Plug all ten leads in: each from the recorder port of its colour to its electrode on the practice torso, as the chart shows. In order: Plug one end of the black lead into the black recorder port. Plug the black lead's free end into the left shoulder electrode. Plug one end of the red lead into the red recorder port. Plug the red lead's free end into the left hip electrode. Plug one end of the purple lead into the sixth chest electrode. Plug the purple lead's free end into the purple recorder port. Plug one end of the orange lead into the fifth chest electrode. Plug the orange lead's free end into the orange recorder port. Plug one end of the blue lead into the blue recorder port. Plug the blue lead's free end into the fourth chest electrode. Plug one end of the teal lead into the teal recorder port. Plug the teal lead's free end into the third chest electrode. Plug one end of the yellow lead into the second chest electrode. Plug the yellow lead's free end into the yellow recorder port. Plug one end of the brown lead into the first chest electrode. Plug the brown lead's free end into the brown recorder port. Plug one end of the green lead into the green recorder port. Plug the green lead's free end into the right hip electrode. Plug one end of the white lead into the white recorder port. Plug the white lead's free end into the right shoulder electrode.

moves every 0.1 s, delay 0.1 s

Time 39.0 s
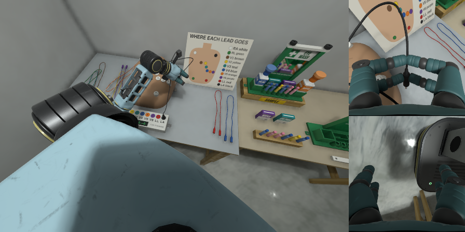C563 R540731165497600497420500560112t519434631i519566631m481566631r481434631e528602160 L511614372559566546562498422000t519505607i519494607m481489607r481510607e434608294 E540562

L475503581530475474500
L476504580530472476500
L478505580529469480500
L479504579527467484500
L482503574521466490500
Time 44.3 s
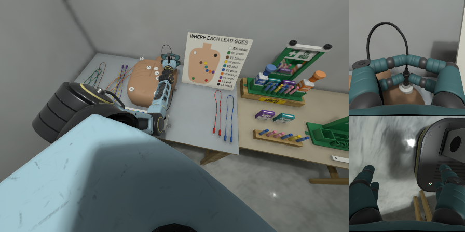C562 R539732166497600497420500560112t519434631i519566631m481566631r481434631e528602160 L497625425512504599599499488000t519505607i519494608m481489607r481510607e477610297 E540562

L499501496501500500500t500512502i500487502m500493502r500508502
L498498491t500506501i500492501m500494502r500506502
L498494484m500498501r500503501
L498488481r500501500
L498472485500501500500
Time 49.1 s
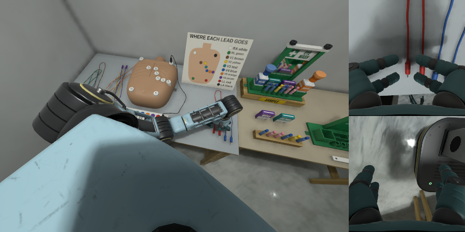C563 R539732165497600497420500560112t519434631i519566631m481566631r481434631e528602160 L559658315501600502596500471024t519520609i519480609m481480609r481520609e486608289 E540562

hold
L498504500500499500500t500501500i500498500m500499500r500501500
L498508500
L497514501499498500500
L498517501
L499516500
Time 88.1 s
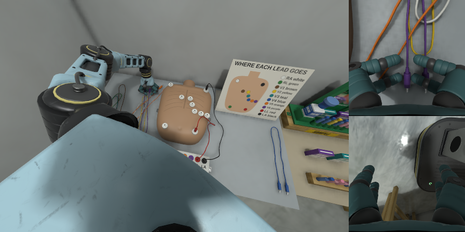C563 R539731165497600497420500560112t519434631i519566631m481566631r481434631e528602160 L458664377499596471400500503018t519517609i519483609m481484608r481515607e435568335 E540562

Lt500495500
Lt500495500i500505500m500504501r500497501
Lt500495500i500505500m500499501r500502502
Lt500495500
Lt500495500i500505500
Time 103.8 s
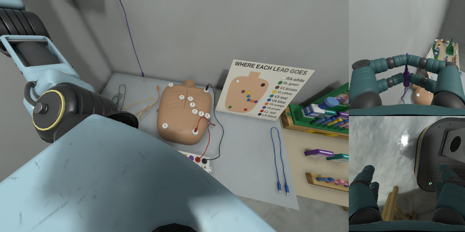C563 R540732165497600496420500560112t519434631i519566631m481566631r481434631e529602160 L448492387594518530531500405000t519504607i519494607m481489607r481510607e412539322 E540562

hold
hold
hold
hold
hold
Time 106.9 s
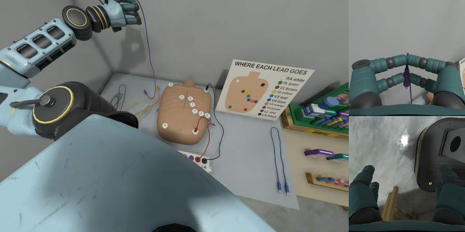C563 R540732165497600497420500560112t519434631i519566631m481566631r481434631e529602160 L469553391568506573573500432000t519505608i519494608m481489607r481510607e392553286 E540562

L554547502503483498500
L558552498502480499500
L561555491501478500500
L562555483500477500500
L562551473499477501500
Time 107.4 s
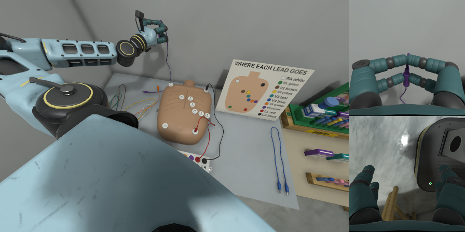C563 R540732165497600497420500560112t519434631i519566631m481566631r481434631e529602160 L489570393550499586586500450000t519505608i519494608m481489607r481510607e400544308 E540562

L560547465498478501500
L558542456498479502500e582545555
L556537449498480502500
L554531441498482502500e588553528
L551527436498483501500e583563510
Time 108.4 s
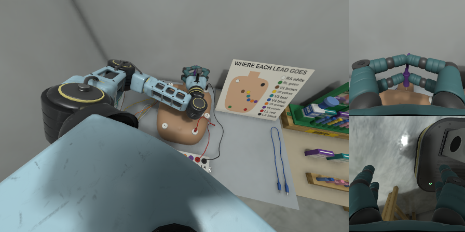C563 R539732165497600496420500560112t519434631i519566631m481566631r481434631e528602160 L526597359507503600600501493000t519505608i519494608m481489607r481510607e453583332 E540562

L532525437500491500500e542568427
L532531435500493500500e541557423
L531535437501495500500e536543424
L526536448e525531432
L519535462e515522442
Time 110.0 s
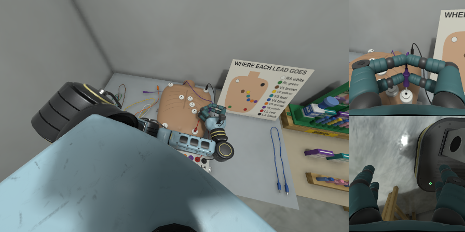C563 R539732165497600497420500560112t519434631i519566631m481566631r481434631e528602160 L543619326495503600600501505000t519505608i519494608m481489607r481510607e472613290 E540562

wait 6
L499503501
L499506501e498502493
L499509500e497503489
L499511500e497503487
L499510499e497503488
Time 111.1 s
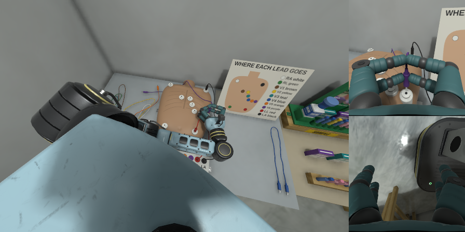C563 R539732165497600497420500560112t519434631i519566631m481566631r481434631e528602160 L543620326495503600600501505000t519505608i519494608m481489607r481510607e472613288 E540562

L499509500e498503489
L499507500e498503489
L499506500e498502490
L499505500e498501493
hold
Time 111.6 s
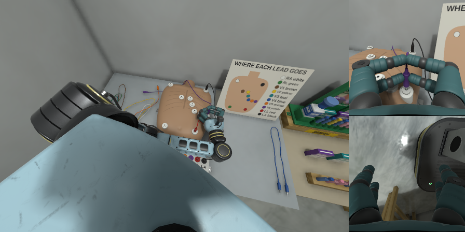C563 R539732165497600497420500560112t519434631i519566631m481566631r481434631e528602160 L543623326494503600600501505000t519505608i519494608m481489607r481510607e471614284 E540562

hold
hold
hold
hold
L500505500e499501494
L500507500i500514488e499501491
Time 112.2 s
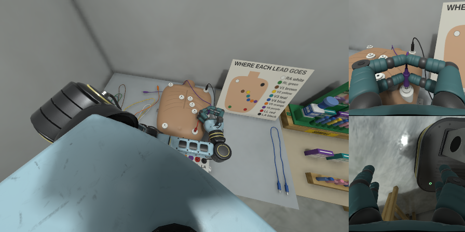C563 R539732165497600497420500560112t519434631i519566631m481566631r481434631e528602160 L543624326495504600600501505000t519505608i519494608m481489607r481510607e471614283 E540562

L499509500e499502489
L499509500e499501491
L499510501
L499510501
L499511502
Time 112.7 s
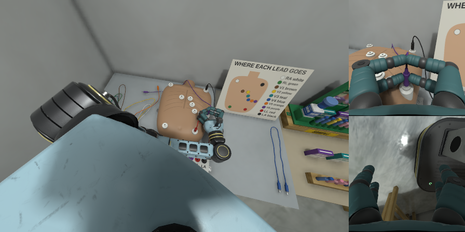C562 R540732166497600497420500560112t519434631i519566631m481566631r481434631e528602161 L543625326495503600600500505000t519505608i519494608m481489607r481510607e471615280 E540562

L500508502
L499508502
hold
hold
L500503502m500513490
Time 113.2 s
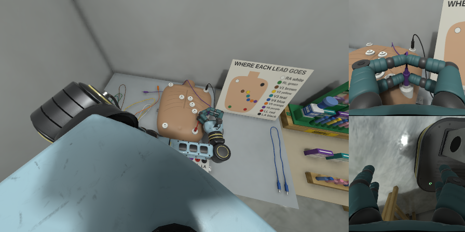C562 R540732166497600497420500560112t519434631i519566631m481566631r481434631e529602161 L543627326495504600600500505000t519505608i519494608m481489607r481510607e471615280 E540562

L499499503t500496495i500509492m500509493r500492494e498501496
L499498503t500505499i500498498m500500499r500501499
L499499502t500512501i500489501m500494502r500507502
L500499497t500513501i500487501m500493502r500508502
L500499491t500509501i500489502m500493502r500508502e500500489
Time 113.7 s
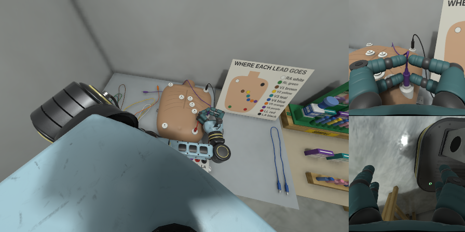C563 R539732165497600497420500560112t519434631i519566631m481566631r481434631e528602160 L543626326495504600600501505007t519512608i519489608m481486608r481513607e470615278 E540562

L500495485500501500500i500495500r500505501
L500490482500503500500i500499500m500499500r500501500
L500480486500511500500
L498473492500520500500r500499500
L497473498499531500500
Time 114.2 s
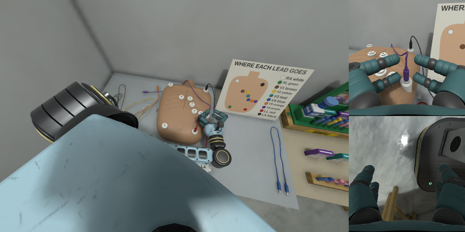C563 R539732165497600497420500560112t519434631i519566631m481566631r481434631e528602160 L543622320500504600600501500020t519518609i519482609m481482609r481518609e469615275 E540562

L495477501498538500500e432495536
L494484502496542501500e426486546
L493490503494544502500
L491494505493543504500
L489497507493542505500
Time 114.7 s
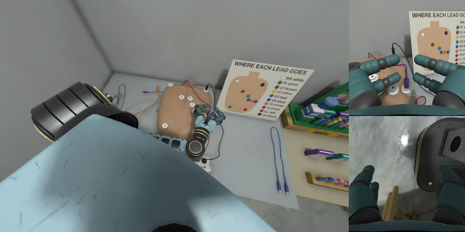C563 R539732165497600497420500560112t519434631i519566631m481566631r481434631e528602160 L543616321548509587588500452020t519518609i519482609m481482609r481518609e445613287 E540562

L487497509493541506500
L486498510493540507500
L485497513493541509500e453415562
L484498515494542510500e463409554
L483498518495542511500
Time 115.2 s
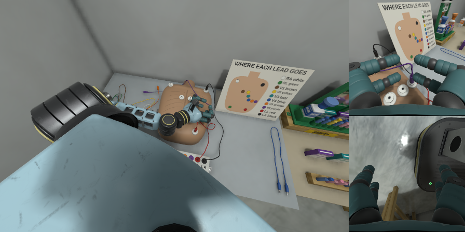C563 R540732165497600497420500560112t519434631i519566631m481566631r481434631e529602160 L539615323585522549550501413020t519518609i519482609m481482609r481518609e421592310 E540562

L481498520496541512500
L481498521497540513500
L481498521498538513500
L481499522499537513500
L481498523501536513500
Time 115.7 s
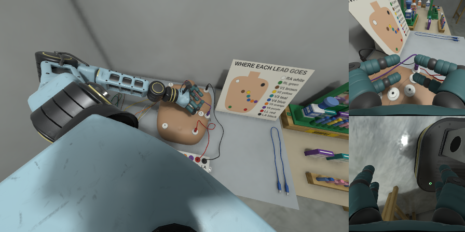C563 R540732165497600497420500560112t519434631i519566631m481566631r481434631e528602160 L533615328593537499499501400020t519518609i519482609m481482609r481518609e413565321 E540562

L480498525502536513500
L479498527504536514500
L477498530506538515500
L474498533508539516500
L471498536511540517500
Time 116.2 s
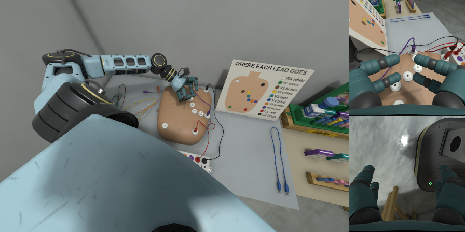C563 R540732165497600497420500560112t519434631i519566631m481566631r481434631e529602160 L525615337575552459452501412020t519518609i519482609m481482609r481518609e417566324 E540562

L467498539514539518500
L459497543519536519500
L451497546523531520500
L443496546526520521500
L436497545528508521500
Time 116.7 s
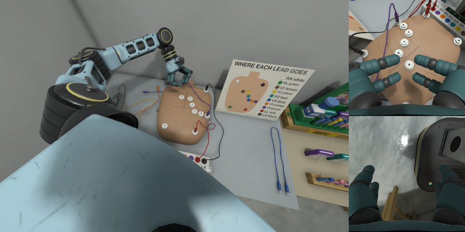C563 R539732165497600496420500560112t519434631i519566631m481566631r481434631e528602160 L509615352536576446417501445020t519518609i519482609m481482609r481518609e430571331 E540562

L430500541528493521500
L428504536526481520500
L430510532523472520500
L434515528520466519500
L438523526516463518500
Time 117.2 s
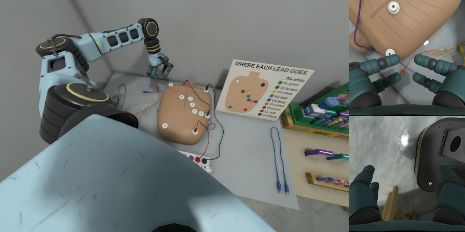C563 R540732165497600496420500560112t519434631i519566631m481566631r481434631e529602160 L482617368517596479426499433020t519518609i519482609m481482609r481518609e419559328 E540562

L442530526513460517500
L447541526509459514500
L453551525506459511500
L465562519503465507500
L478567512502472504500
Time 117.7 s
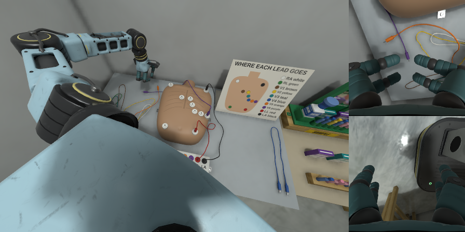C563 R540732165497600497420500560112t519434631i519566631m481566631r481434631e529602160 L461632378503600498470499405020t519518609i519482609m481482609r481518609e413553324 E540562

L489565506501482502500
L496558502501489501500
L499545500e512521504
L500532498
L501519498
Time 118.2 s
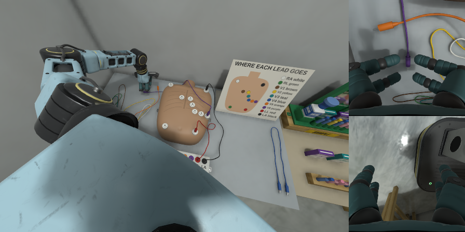C563 R540732165497600496420500560112t519434631i519566631m481566631r481434631e529602160 L457654381501600499491499400020t519518609i519482609m481482609r481518609e417563325 E540562

L501509499
hold
hold
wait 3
L501499499
L502499498
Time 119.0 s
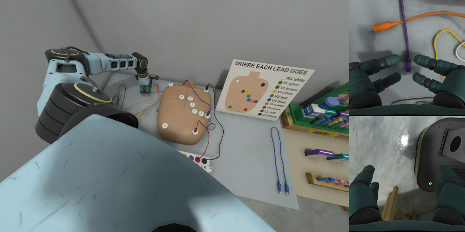C563 R540731165497600496420500560112t519434631i519566631m481566631r481434631e528602160 L457657381501600499491499400020t519518609i519482609m481482609r481518609e419565326 E540562

hold
hold
L501499499
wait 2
L501503499
L502508498501499500500
L502514498
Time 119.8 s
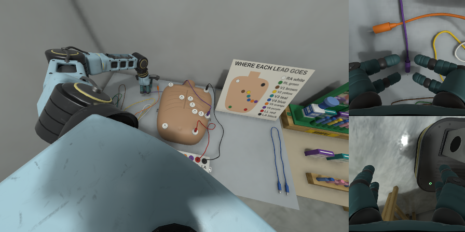C563 R540731165497600496420500560112t519434631i519566631m481566631r481434631e528602160 L457657380501600499491499400020t519518609i519482609m481482609r481518609e419565326 E540562

L502518497501498500500
L502518498
L501517499
L501514499
L500512499
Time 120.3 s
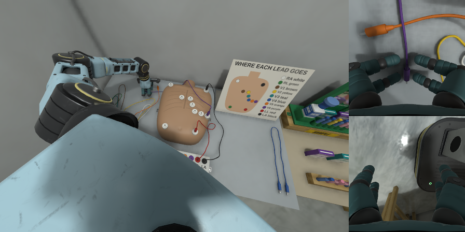C563 R540731165497600496420500560112t519434631i519566631m481566631r481434631e528602160 L458664380502600500493500400020t519518609i519482609m481482609r481518609e421569326 E540562

hold
L501504499
hold
Lt500496501i500504501m500504501r500496501
hold
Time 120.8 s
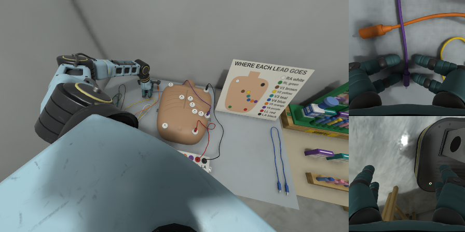C563 R540732165497600497420500560112t519434631i519566631m481566631r481434631e528602160 L457666380501600500493500400020t519518608i519482608m481482608r481517608e421570326 E540562

Lt500496501i500504501m500504501
Lt500496501i500505501m500504501r500496501
Lt500496500i500505500m500504501r500496501
Lt500496500i500505500m500502501r500498501
Lt500495501i500505501m500499501r500502501
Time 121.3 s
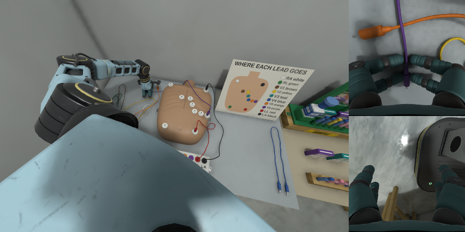C563 R540732165497600497420500560112t519434631i519566631m481566631r481434631e528602160 L458666380501600500493501400007t519512609i519489609m481487608r481512608e421570326 E540562

Li500505501r500502501
L500503500t500495501i500505501
Lt500497500i500501500
Lt500496497i500506496m500506497r500494497
Lt500492493i500512490m500513491r500487491
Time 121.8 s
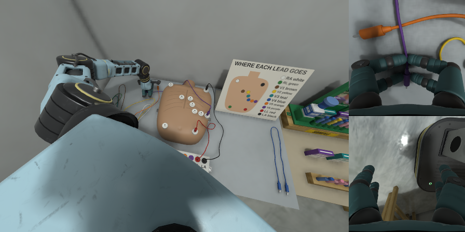C563 R540732165497600497420500560112t519434631i519566631m481566631r481434631e528602160 L458666380502600500493501400000t519508610i519492610m481487609r481514609e421570327 E540562

Lt500490490i500516485m500516487r500484487
Lt500490492i500516487m500515489r500485489
Lm500514490r500486490
Li500513489
hold
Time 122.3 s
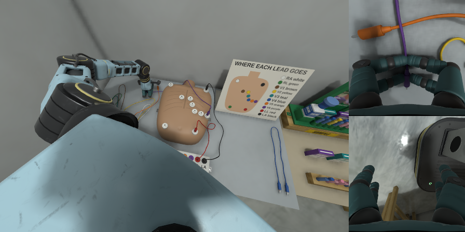C563 R540732165497600497420500560112t519434631i519566631m481566631r481434631e528602160 L458666380501600500493500400000t519506607i519495607m481490607r481511607e421570326 E540562

hold
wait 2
L501492500
L502481501
L504463502
L508447502
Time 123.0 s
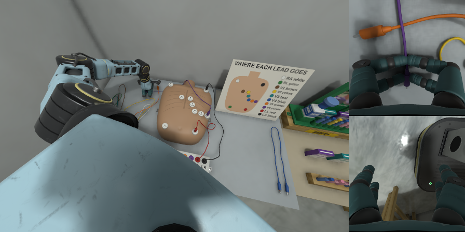C563 R540731165497600496420500560112t519434631i519566631m481566631r481434631e528602160 L458665380501600500493500400000t519506607i519495607m481490608r481511607e421569326 E540562

L512433503
L515424504
L518419506
L520417506m500514489
L524416503499500499500
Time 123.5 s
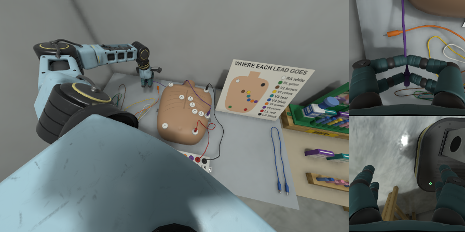C563 R540731165497600496420500560112t519434631i519566631m481566631r481434631e528602160 L462641382501600501493501400000t519506607i519495607m481490608r481511608e416559326 E540562

L527417500
L530419495499500497500
L534421491499500496500
L537423486499500492500
L540425483499500489500
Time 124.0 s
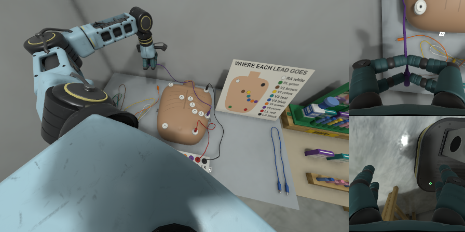C563 R540731165497600496420500560112t519434631i519566631m481566631r481434631e528602160 L472610382504600501493501400000t519506607i519495607m481490608r481511608e417555327 E540562

L542428479498500485500
L544430476498501482500e507493506
L546433472498501480500e506493505
L547435469498501478500
L548437467498500476500
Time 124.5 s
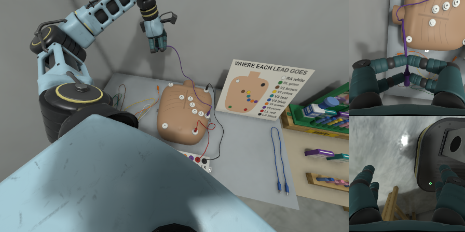C563 R540731165497600496420500560112t519434631i519566631m481566631r481434631e528602160 L489583374523597499493501400000t519506607i519495607m481490608r481511608e420553329 E540562

L550439465497500474500
L551441463497500473500
L552444461497501472500
L553448457497501470500
L554452453497501467500
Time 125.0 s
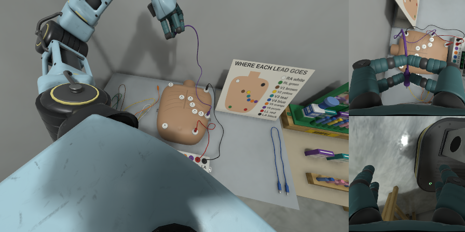C563 R540731165497600496420500560112t519434631i519566631m481566631r481434631e528602160 L508560362552585497494501400000t519506607i519495607m481490608r481511608e422552331 E540562

L555459449497501465500
L554468445497502463500
L553482439496506461500
L550496435495510461500i500513489
L544513433493515464500
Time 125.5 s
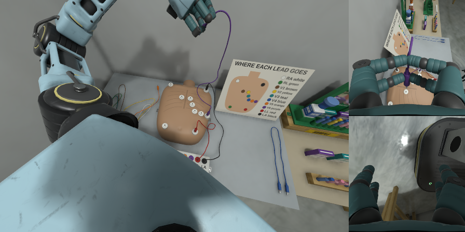C563 R540731165497600496420500560112t519434631i519566631m481566631r481434631e528602160 L529545343583555494492501400000t519505607i519495607m481490608r481511608e420552329 E540562

L538528435493520469500
L530544439492525474500r500486489
L524554444493527479500
L517562447493528484500
L512567449494526487500
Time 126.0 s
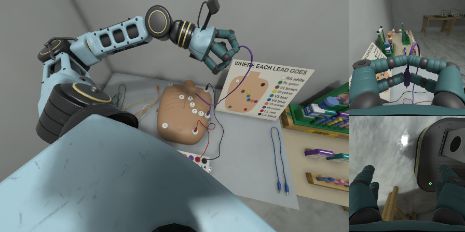C563 R540731165497600497420500560112t519434631i519566631m481566631r481434631e528602160 L544555318592518466466500406000t519506607i519495607m481490608r481511608e420563327 E540562

L507569450495522490500e522563477
L503570450496517493500
L498570450498507496500
L493570450499498498500
L487567452500488500500
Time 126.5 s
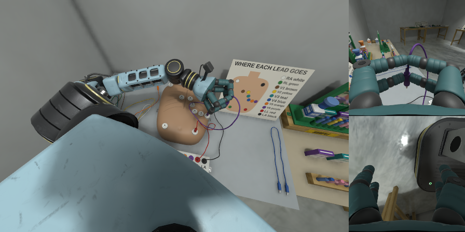C563 R539732165497600496420500560112t519434631i519566631m481566631r481434631e528602160 L547581299581503442442500419000t519506607i519495607m481490608r481511608e427588319 E540562

L482562454501481502500
L477555459502477504500
L474549463502476504500
L472544467501479503500
L470543471501483503500
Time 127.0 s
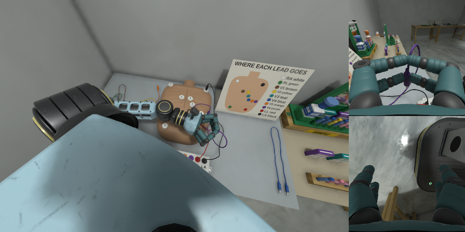C563 R540732165497600497420500560112t519434631i519566631m481566631r481434631e528602160 L541605282592504462462500408000t519506607i519495607m481490608r481511608e414592301 E540562

L468548473500487503500
L468553474500491502500e486494421
L472555479
L479552484
L487543490
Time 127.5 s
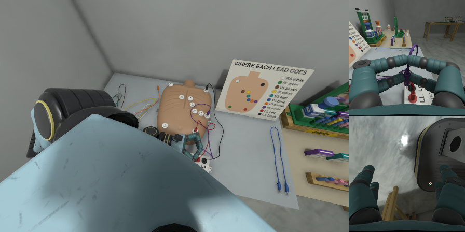C563 R540732165497600497420500560112t519434631i519566631m481566631r481434631e528602160 L529623273597506478478500402000t519505607i519495607m481490608r481511608e406592271 E540562

L494533495
L497521498500500501500
hold
hold
hold
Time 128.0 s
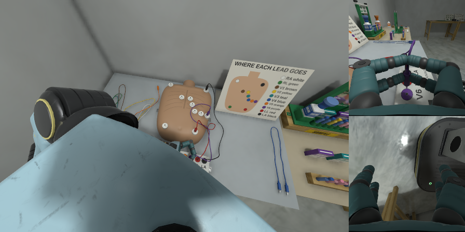C563 R540732165497600497420500560112t519434631i519566631m481566631r481434631e528602160 L526635270598506479479500402000t519505607i519495607m481490608r481511608e409594262 E540562

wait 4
L501501501
L501501502
hold
hold
hold
